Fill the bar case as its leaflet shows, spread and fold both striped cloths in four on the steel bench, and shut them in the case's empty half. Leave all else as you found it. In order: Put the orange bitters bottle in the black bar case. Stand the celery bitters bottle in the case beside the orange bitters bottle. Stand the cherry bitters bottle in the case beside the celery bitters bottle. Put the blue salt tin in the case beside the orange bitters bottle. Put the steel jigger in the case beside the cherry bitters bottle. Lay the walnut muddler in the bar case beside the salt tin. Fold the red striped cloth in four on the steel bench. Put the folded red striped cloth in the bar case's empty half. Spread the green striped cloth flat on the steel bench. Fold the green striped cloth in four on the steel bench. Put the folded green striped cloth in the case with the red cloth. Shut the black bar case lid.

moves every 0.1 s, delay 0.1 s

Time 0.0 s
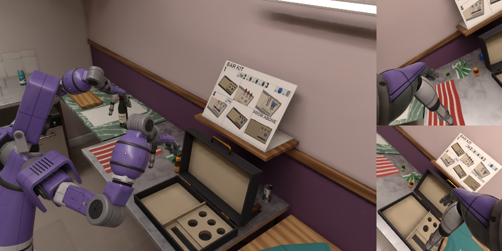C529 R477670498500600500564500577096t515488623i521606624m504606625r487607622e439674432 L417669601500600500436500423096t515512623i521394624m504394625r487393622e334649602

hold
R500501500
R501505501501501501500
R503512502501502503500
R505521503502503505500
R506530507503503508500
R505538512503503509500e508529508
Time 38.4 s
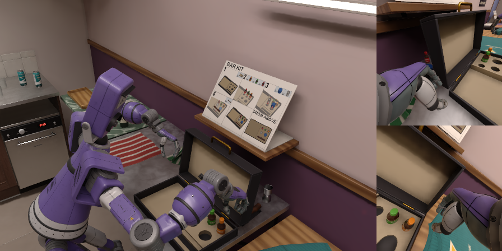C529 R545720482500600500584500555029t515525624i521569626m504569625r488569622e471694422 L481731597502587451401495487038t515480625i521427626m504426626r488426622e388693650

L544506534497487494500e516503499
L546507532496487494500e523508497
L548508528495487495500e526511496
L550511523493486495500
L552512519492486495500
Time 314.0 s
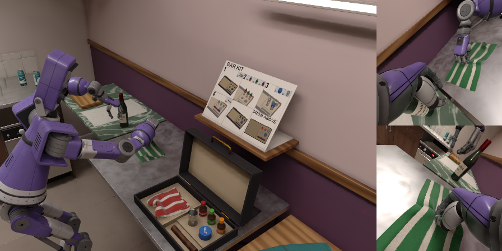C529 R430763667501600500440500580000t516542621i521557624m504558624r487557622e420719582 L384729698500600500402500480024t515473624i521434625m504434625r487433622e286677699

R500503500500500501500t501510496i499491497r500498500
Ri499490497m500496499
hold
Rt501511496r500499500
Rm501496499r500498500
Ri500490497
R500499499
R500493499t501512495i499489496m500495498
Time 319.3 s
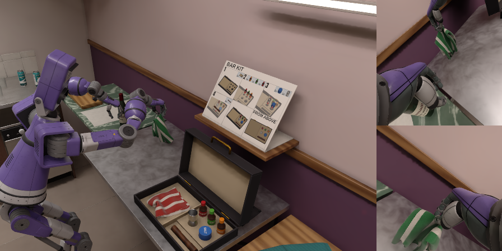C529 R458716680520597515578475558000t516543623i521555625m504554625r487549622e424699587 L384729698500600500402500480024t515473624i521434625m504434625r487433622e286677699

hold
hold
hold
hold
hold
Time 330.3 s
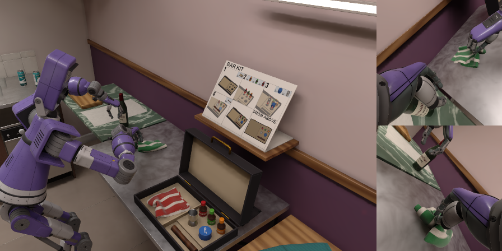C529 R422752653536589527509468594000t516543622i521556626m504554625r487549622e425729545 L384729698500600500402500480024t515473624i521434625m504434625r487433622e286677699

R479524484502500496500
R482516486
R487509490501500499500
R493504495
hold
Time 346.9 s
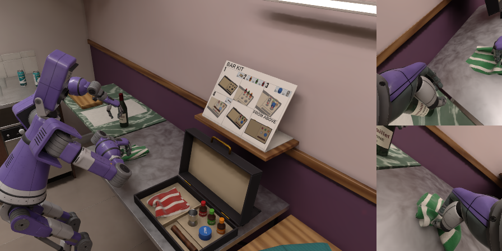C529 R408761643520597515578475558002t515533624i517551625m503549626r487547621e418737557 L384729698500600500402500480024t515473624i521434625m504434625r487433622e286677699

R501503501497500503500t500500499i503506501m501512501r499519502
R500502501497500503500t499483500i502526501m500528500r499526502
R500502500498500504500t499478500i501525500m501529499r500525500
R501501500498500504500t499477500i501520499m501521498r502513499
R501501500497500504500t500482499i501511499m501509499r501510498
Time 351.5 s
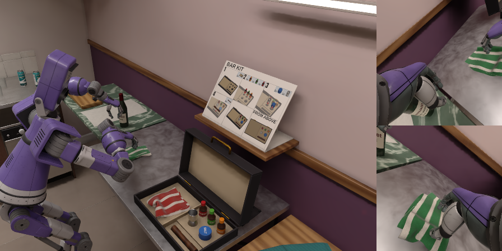C529 R409752641505600504580494559054t515512625i521581625m504581625r487582621e421732562 L384729698500600500402500480024t515473624i521434625m504434625r487433622e286677699

hold
R499500500
hold
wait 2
R502509500499499500500e502499496
R503518500
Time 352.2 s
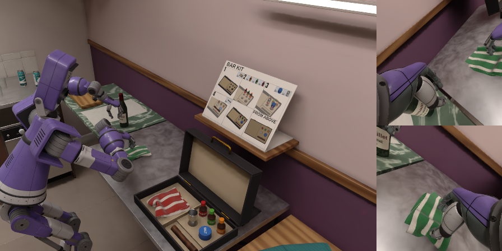C529 R408752641504600503580494560054t515512625i521581625m504581625r487582621e420732562 L384729698500600500402500480024t515473624i521434625m504434625r487433622e286677699

R503525500
R502527500
R501520500
R500512500
hold
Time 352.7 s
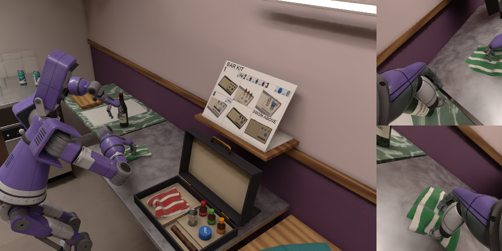C529 R409763641504600503580495560054t515512625i521581625m504581625r487582621e419736558 L384729698500600500402500480024t515473624i521434625m504434625r487433622e286677699

hold
Rt500501500
hold
Rt500503500i500497500m500497500r500497500
R500504500500500500500t500505500i500495500m500495500r500495500
R500504500499500501500
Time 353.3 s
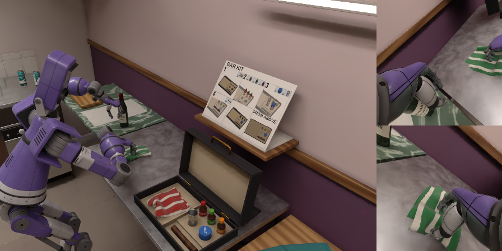C529 R409763641504600503580496560051t515512625i521579625m504579625r487579621e419736558 L384729698500600500402500480024t515473624i521434625m504434625r487433622e286677699

Ri500495500m500495500r500495500
Rt500505500i500495500m500495500r500495500
Ri500495500m500495500r500495500
Rt500505500i500495500m500495500r500495500
Rt501505500i500495500m500495500r500495500
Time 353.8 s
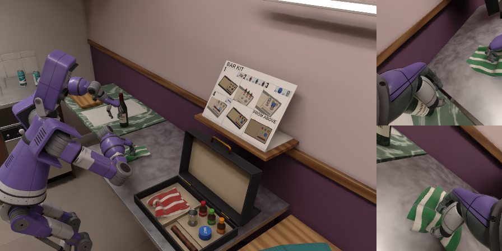C529 R409763641503600502580497560040t514517624i521572625m504572625r487572621e419736558 L384729698500600500402500480024t515473624i521434625m504434625r487433622e286678699

Rt501505500i500495500m500495500r500495500
Rt501505500i500495500m500495500r500495500
Rt500505500i500494500m500495500r500495500
Rt500505500i500494500m500495500r500495500
Rt500506500i500494500m500495500r500495500
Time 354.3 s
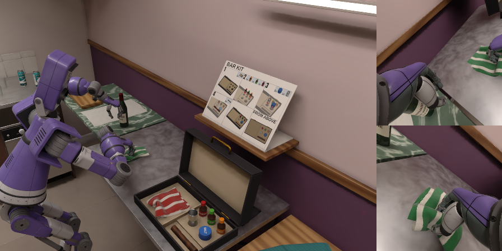C529 R409763641503600502580496560027t515522625i521564626m504564625r487564621e419736558 L384729698500600500402500480024t515473624i521434625m504434625r487433622e286677699

Rt500506500i500494500m500495500r500495500
Rt500506500i500494500m500495500r500495500
Rt501507500i500493500m500495500r500495500
Rt501507500i500492499m500495500r500495500
Rt500508500i500497499m500495500r500495500
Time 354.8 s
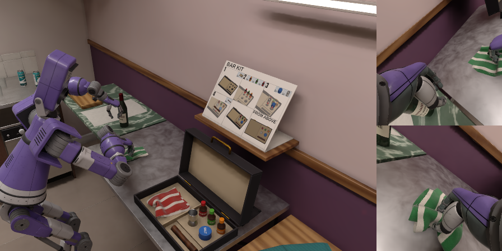C529 R409763641503600502580496560015t515527625i521558627m504558626r487556622e419736558 L384729698500600500402500480024t515473624i521434625m504434625r487433622e286677699

Rt500504499m500494500r500495500
Rm500494500r500494500
Rm500494500r500494500
Rt501511498i500496499m500498499r500498500
R499503499t502519495i500492497m500497497
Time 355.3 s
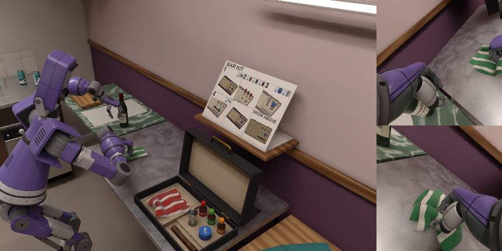C529 R409763641503600502580496560011t515528625i521556625m504552626r487548622e419735558 L384729698500600500402500480024t515473624i521434625m504434625r487433622e286677699

R499497499t502526492i499488496m500496497
R500488499t502523492i499489496m500495497
R500477500501501500500e506491507
R500472500t502521492i500488495m501494497r501498499
R499475500t502521492
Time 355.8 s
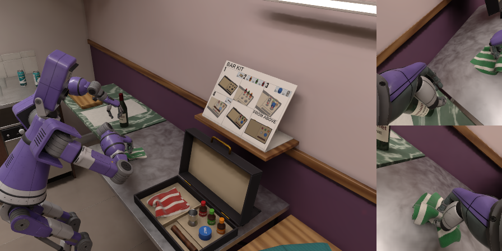C529 R409755640503600503580496560002t515536624i521554625m504553625r487550622e420733561 L384729698500600500402500480024t515473624i521434625m504434625r487433622e286678699

R500482499r500497499
R500491499
hold
hold
hold
R502488499
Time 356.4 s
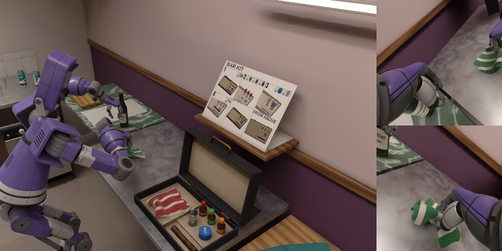C529 R409750640503600502580496560002t516536624i522554625m505553625r487549622e421731563 L384729698500600500402500480024t515473624i521434625m504434625r487433622e286678699

R505475498
R507460497e514474508
R510451495e523457505
R517448489501500502500e528447492
R525453482502500505500e527449474
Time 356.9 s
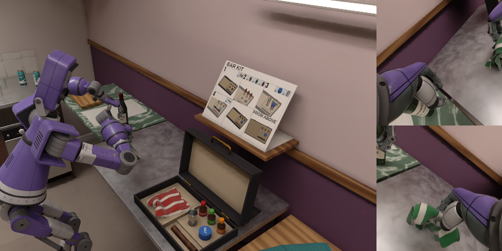C529 R412732639503600503580496560002t516536624i522554625m505553625r487549622e430715564 L384729699500600500402500480024t515473624i521434625m504434625r487433622e286677699

R534465475504499510500e518469455
R542473469507499514500e510486441
R544481464508499516500
R543484461508499514500
R539483458508499509500
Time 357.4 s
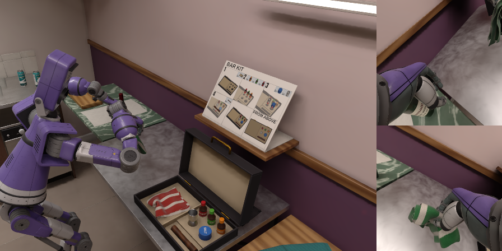C529 R431717624482598513579507561002t516536624i522554625m505553625r487549622e434706536 L384729698500600500402500480024t515473624i521434625m504434625r487433622e286677699

R534483455508499503500
R529481452507499498500
R525481452507499496500
R525482451507500496500
R526485451507500496500e470474444
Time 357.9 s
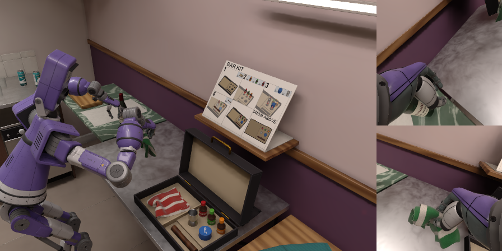C529 R447707601480595526578499563002t516536624i522554625m505553625r487549622e426701506 L384729698500600500402500480024t515473624i521434625m504434625r487433622e286677699

R529489452505500495500e467467448
R531493454502501494500
R534497457497502492500
R537501460493503490500
R540505462491503490500
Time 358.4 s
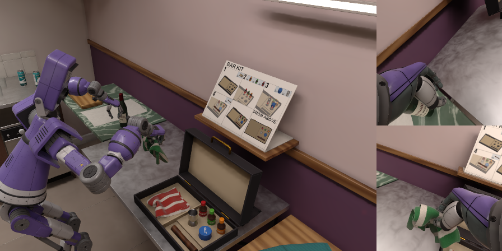C529 R464703577491595529578488562002t516536624i522554625m505553625r487549622e411684487 L384729698500600500402500480024t515473624i521434625m504434625r487433622e286677699

R541509463491504490500
R541511464491504490500
R539510466491503491500
R533508472493503493500
R524507480495502494500
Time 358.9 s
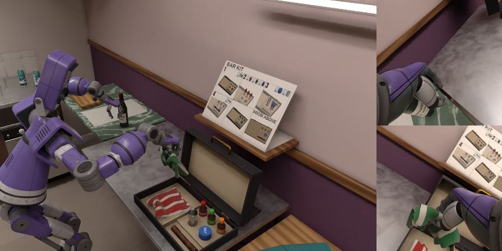C529 R485707557509599514579485560002t516536624i522554625m505553625r487549622e411683486 L384729698500600500402500480024t515473624i521434625m504434625r487433622e286677699

R513504489497501496500
hold
hold
hold
hold
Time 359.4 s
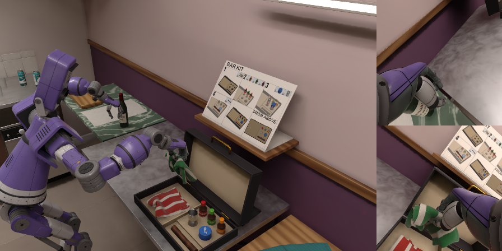C529 R490709553514599510579483559002t516536624i522554625m505553625r487549622e411683486 L384729698500600500402500480024t515473624i521434625m504434625r487433622e286677699

hold
hold
hold
hold
hold
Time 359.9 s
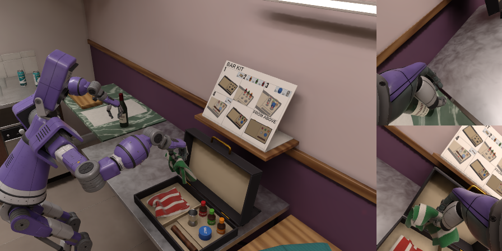C529 R490709553514599510579483559002t516536624i522554625m505553625r487549622e411683486 L384729698500600500402500480024t515473624i521434625m504434625r487433622e286677699

hold
hold
hold
hold
hold
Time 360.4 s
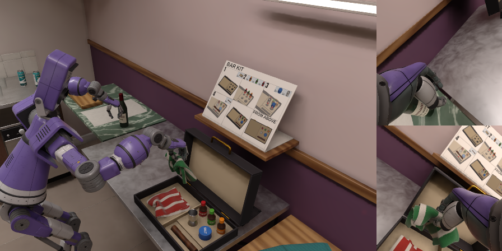C529 R490709553514599510579483559002t516536624i522554625m505553625r487549622e411683486 L384729698500600500402500480024t515473624i521434625m504434625r487433622e286677699

hold
hold
hold
R503510500500500501500
R507523499499500502500
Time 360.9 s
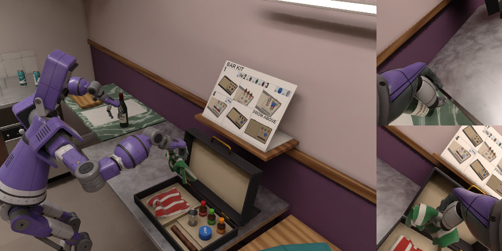C529 R490709553514599510579483559002t516536624i522554625m505553625r487549622e411684487 L384729698500600500402500480024t515473624i521434625m504434625r487433622e286677699

R511538499498500503500
R512547497498501502500
R502547490500500500500
R488542482502500497500e480460485
R474535476504500494500e473443485
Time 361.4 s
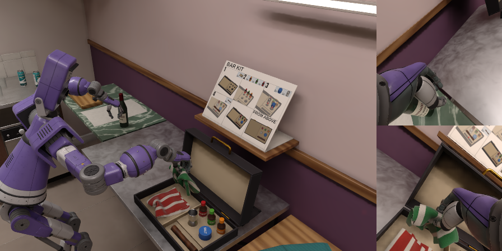C529 R494730551511599509579486559002t516536624i522554625m505553625r487549622e409681485 L384729699500600500402500480024t515473624i521434625m504434625r487433622e286678699

R466531473505501492500e472447489
R469525475505501493500
R475520481504500495500
R479518485503500497500
R478522486502500498500
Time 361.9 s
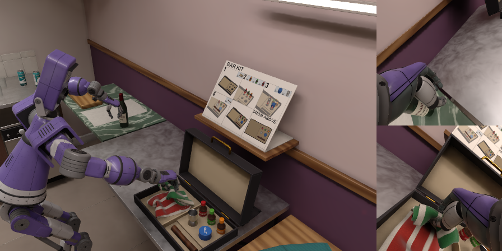C529 R480744539522596515577473557002t516536624i522554625m505553625r487549622e397668479 L384729699500600500402500480024t515473624i521434625m504434625r487433622e286677699

R478527486
R485526490499499502500
R494522497497499504500
R499515501497500504500
hold
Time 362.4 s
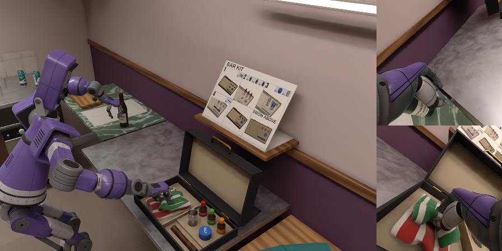C529 R472756534520597515578475558002t516536624i522554625m505553625r487549622e395675476 L384729699500600500402500480024t515473624i521434625m504434625r487433622e286677699

hold
hold
hold
R501500500499500501500t501520493i498489496m500495498r501499500
R501500500498500503500t500508497i499501499m499505500r500509501
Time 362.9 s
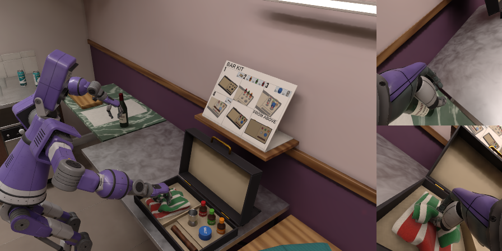C529 R473756534519597514578476558002t516536624i522554625m505553625r487549622e395674477 L384729698500600500402500480024t515473624i521434625m504434625r487433622e286677699

R501501500498500504500t499488501i499518501m499517501r498525502
R501501500498500503500t499477500i500525500m499527500r500527500
R501500500498500503500t500473501i500525500m500523500r501523499e509487509
R501500500497500503500t500484499i500513499r502511498e511484511
R500501500497500504500t500495500r501505499
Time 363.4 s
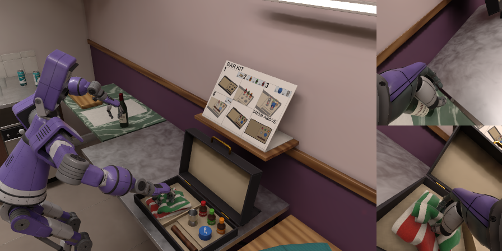C529 R473756534514599510579483558050t515514625i521580626m504579625r487579623e400667481 L384729698500600500402500480024t515473624i521434625m504434625r487433622e286678699

R501500500498500503500e511486512
R501501500498500503500e508491509
R501500500498500503500e505494506
R501501500497500503500e504500503
R501501501497499503500
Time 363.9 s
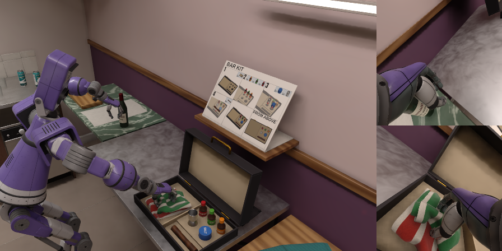C529 R473757534508600506580490559054t515512625i521582625m504582625r487582622e404663486 L384729698500600500402500480024t515473624i521434625m504434625r487433622e286677699

hold
R500500500500500501500
hold
R499499500
R499494500
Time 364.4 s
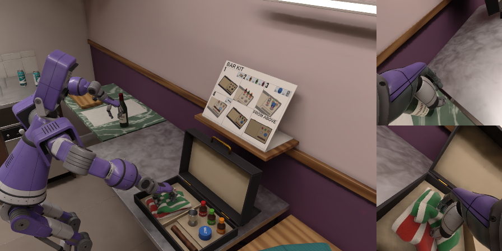C529 R473757534506600504580493560054t515512625i521581625m504582625r487582622e404664485 L384729698500600500402500480024t515473624i521434625m504434625r487433622e286677699

R500486500
R499476500
R497469501501500499500
R494471502501500498500
R493477502502500498500
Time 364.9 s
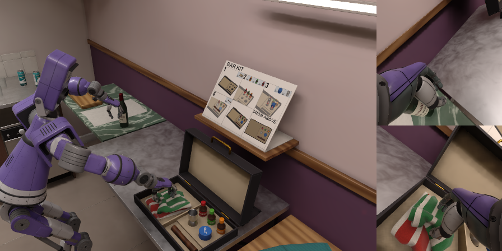C529 R472746534507600505580492559054t515512625i521582625m504582625r487582622e398658483 L384729698500600500402500480024t515473624i521434625m504434625r487433622e286677699

R495487501
hold
hold
hold
hold
R505509503499500502500
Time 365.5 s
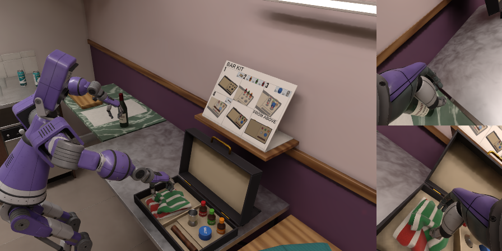C529 R471742535508599506580490559054t515512625i521582625m504582625r487582622e395657482 L384729698500600500402500480024t515473624i521434625m504434625r487433622e286677699

R509520506497500503500e522506511
R511534508496500504500e529512514
R511540507497500503500e527521511
R507536504498500502500
R502524501
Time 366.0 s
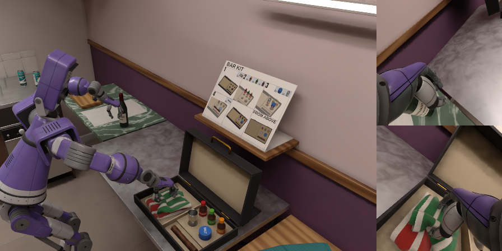C529 R475756538502600502580497560054t515512625i521582625m504582625r487582622e407665487 L384730699500600500402500480024t515473624i521434625m504434625r487433622e286678699

R500510500
R500500499
R500498499
hold
R500499500
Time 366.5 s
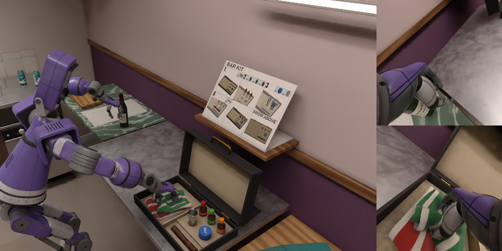C529 R475759538502600501580497560054t515512625i521582625m504582625r487582622e408666487 L384729698500600500402500480024t515473624i521434625m504434625r487433622e286678699

hold
Ri500499501
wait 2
R500501500
R500502500i500500499
hold
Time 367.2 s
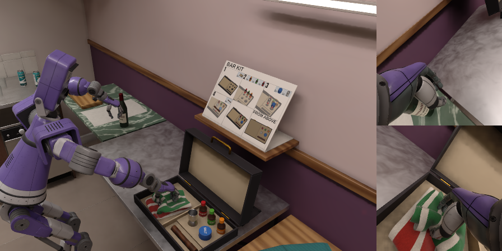C529 R475759538503600501580497560054t515512625i521581626m504582625r487582622e408666487 L384729698500600500402500480024t515473624i521434625m504434625r487433622e286678699

hold
R500501500i500501500
hold
hold
R500501500
R500503500
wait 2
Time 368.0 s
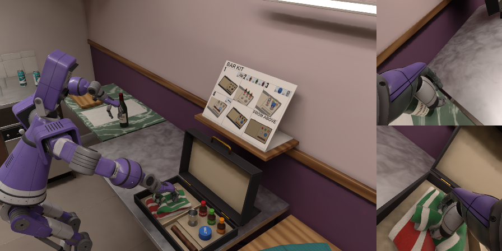C529 R475760538503600501580497560054t515512625i521581625m504582625r487582622e408667487 L384729698500600500402500480024t515473624i521434625m504434625r487433622e286678699

hold
R500502499t500496499i500504500m500504500r500504500
R499503498t500489499i500511500m500511500r500510500
R498504498t500481499i500519499m500519499r500515500
R498503498t501476498i500525498m500525499r500515499
R498502498t501481497i500520497m500522498r500512499
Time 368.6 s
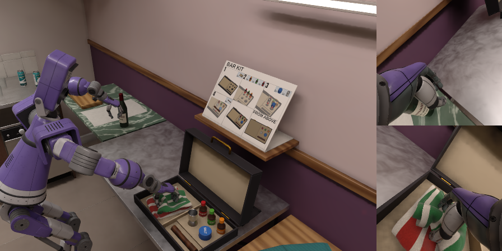C529 R474760537503600502580497560081t515499624i521595625m504595625r487594622e408666487 L384729698500600500402500480024t515473624i521434625m504434625r487433622e286678699

R497502498i500512497m500516498
R497502498t500501501i500502499m500507499
R497502499t499505502i500494502m500502500
R498502499t499506502i500492503m500498501
R498502498i500492503m501495501
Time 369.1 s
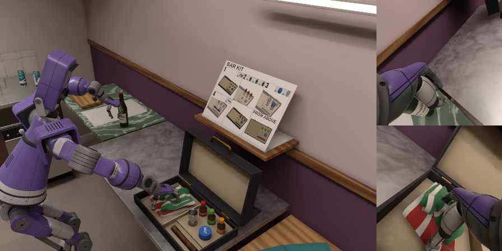C529 R473761536503600501580497560096t515488623i521608623m504614623r487603621e408665487 L384729698500600500402500480024t515473624i521434625m504434625r487433622e286678699

R497503498i500493503m501493502
R496503498i500494502m500492501
R496504498i500494502m500492502
R496504497m500491501
R495504497m500492501
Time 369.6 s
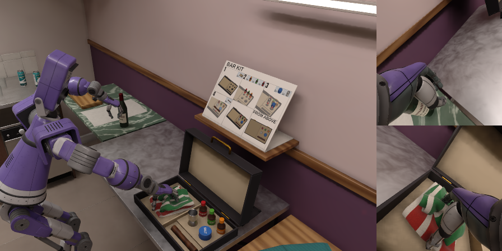C529 R472761535504600502580496560096t515491624i521603625m504608624r487603621e407664487 L384729699500600500402500480024t515473624i521434625m504434625r487433622e286678699

R495505497m500492501
R496505498m500493501
R497505498
Rm500493502
hold
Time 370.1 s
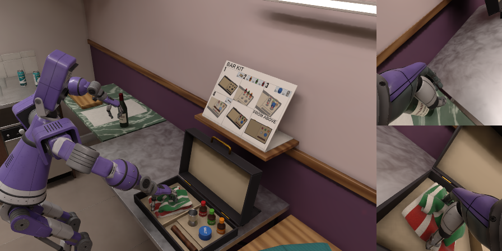C529 R471761535504600502580495560096t515491624i521601626m504604625r487603621e406664487 L384729699500600500402500480024t515473624i521434625m504434625r487433622e286678699

Ri500498501
R500500500500500500500
R500497499499500501500i500499500
R498493499499500503500i500501500e500493503
R496483500i500503499e492488499
R497469502501500500500i500505498m500501499e484486494
